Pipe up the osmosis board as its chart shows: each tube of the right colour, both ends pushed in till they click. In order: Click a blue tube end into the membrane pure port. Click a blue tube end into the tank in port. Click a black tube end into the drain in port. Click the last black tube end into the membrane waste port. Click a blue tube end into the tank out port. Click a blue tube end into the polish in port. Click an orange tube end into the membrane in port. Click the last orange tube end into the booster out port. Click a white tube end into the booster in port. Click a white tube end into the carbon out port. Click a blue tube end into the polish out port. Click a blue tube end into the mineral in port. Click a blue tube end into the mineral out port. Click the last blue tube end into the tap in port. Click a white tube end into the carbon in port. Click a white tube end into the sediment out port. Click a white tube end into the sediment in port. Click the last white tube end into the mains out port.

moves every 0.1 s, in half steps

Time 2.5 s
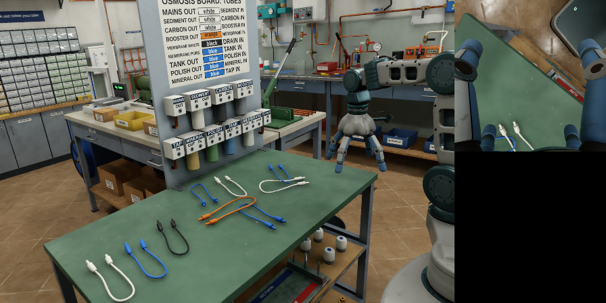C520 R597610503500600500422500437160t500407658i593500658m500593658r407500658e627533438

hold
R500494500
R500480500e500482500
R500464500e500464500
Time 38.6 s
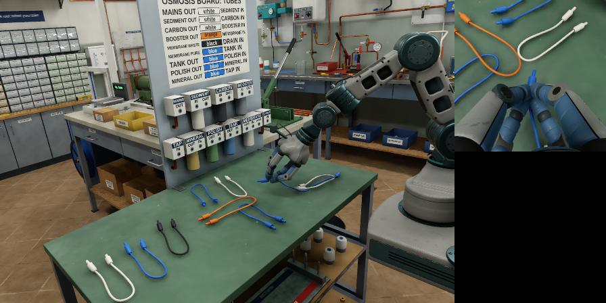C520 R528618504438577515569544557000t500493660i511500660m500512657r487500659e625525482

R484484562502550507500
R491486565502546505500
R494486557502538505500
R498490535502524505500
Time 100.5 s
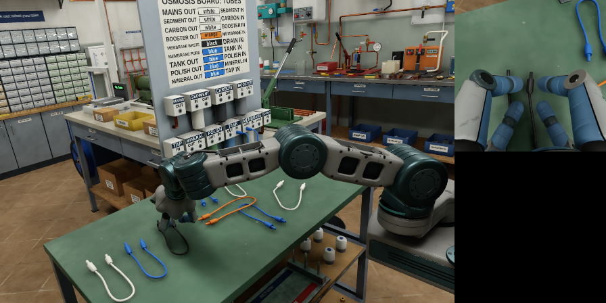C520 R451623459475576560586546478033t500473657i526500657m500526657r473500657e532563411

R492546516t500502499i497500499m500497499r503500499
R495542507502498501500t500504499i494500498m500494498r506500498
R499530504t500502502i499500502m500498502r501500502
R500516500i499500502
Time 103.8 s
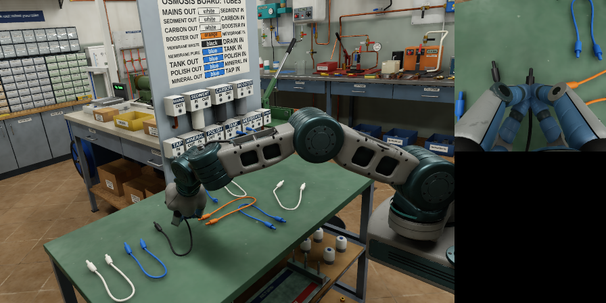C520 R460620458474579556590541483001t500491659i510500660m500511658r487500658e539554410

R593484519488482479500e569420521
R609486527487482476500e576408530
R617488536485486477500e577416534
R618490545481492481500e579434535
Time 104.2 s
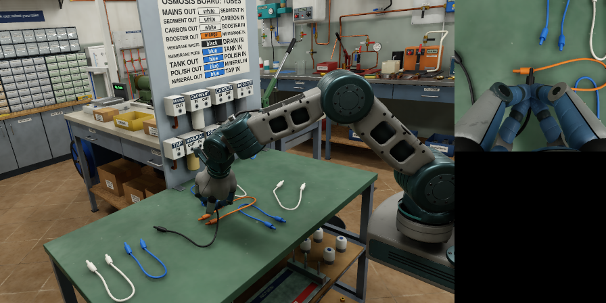C520 R483618463481587546596526491001t500491659i510500660m500511658r487500658e555537415

R616490550480494484500
R612490555481498489500
R607490562483502494500
R604488571484506496500
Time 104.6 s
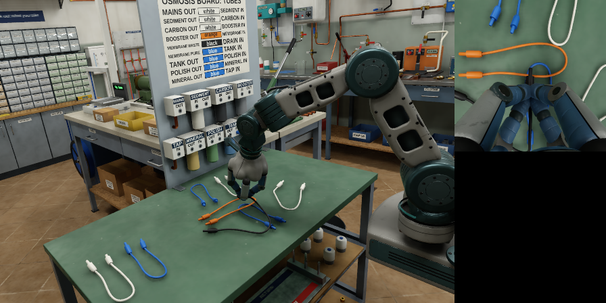C520 R506616475486593535598519489001t500491659i510500660m500511658r488500658e571527421

R600488576483510500500
R596488581484512503500
R592486586486514503500
R586484591489514507500
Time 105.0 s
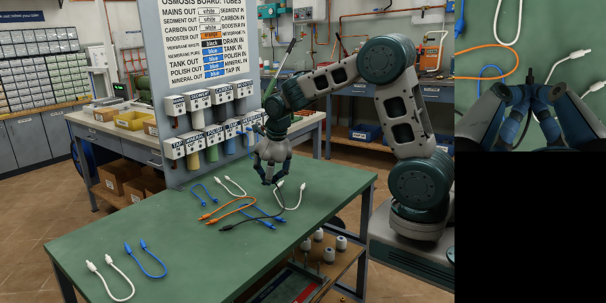C520 R526613492486596526596519479001t500491659i510500660m500511658r487500658e581522428

R581484595490516509500
R575484599494516511500
R569484604496514511500
R564482606498510510500
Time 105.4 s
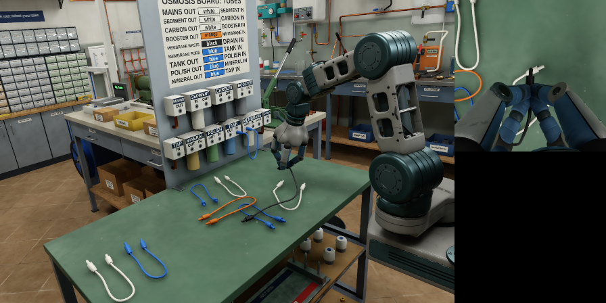C520 R542610513481595524591526468001t500491659i510500660m500511658r487500658e584521436

R558480610500508511500
R551480612504506512500e503512567
R546482614507504511500e506518572
R541480615509498510500
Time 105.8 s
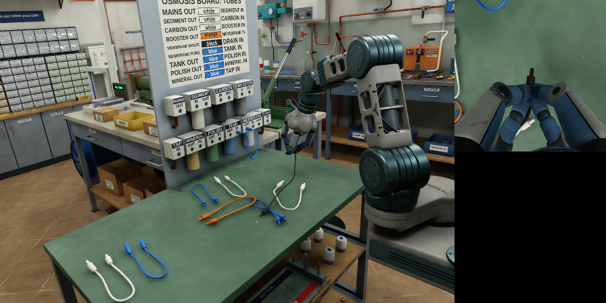C520 R552606537475593527588534466001t500491659i510500660m500511658r487500658e584523450

R534478618511494510500
R527478620514490509500
R520478620514488507500
R514478620517484506500
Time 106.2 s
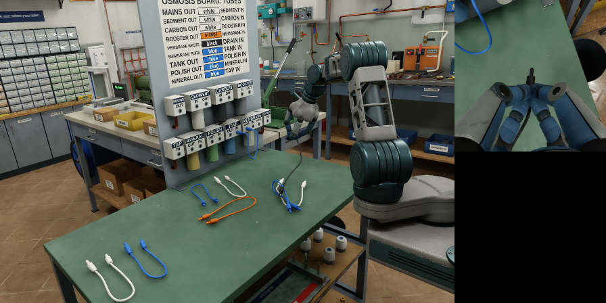C520 R557601562468589533588541476001t500491659i510500660m500511658r488500658e586527469

R508480620519480505500
R501480615520478503500
R494480611522476504500
R484484603523472502500e513542588
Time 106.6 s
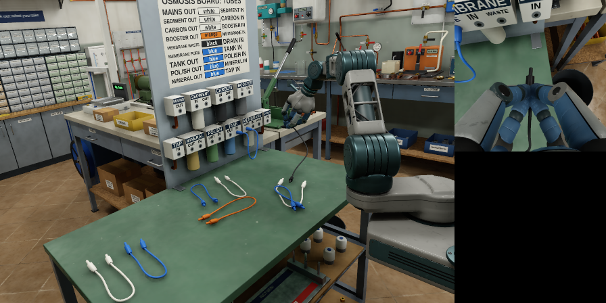C520 R557597586461583540590544497001t500491659i510500660m500511658r488500658e589533490

R478486592521470501500
R468492571515478501500
R464496553510488502500
R471498528506494502500
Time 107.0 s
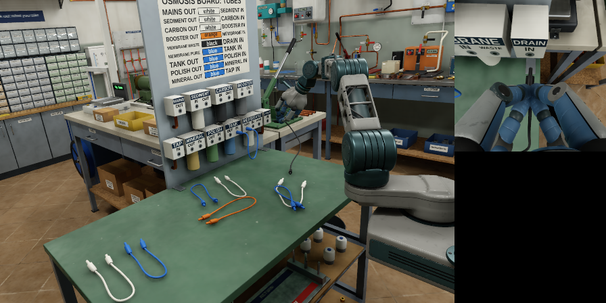C520 R551595600455580541589543514001t500491659i510500660m500511658r488500658e590541505

R486498510
hold
hold
R501500498500500500500
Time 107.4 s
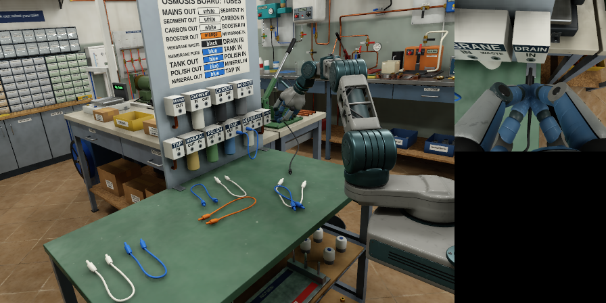C520 R550595601455579541589543514001t500491659i510500660m500511658r488500658e589541506

R500500500
R497500501
R491502507503500503500
R487502512505500504500
